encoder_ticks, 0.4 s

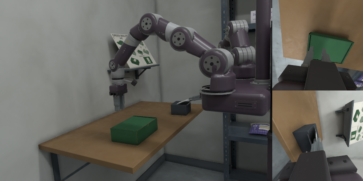R joints 52 26 85 68 -62 -75 -88, 426 -348 110, 96 16 -25, 24 3 97, 0. L joints 4 51 -2 85 0 43 6, 553 220 172, 4 0 -100, 18 -98 1, 30. Torso joints 759. Base. Camera -233 1016 433, 63 -76 -16, -77 -63 -8
2639,2345,3013,2818,1343,1193,1042,0,2091,2629,2028,3014,2050,2543,2119,30,759,0,0,2048

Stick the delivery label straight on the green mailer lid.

2428,2252,3011,3014,1566,1122,970,0,2091,2619,2056,2998,2050,2541,2118,30,761,0,0,2048
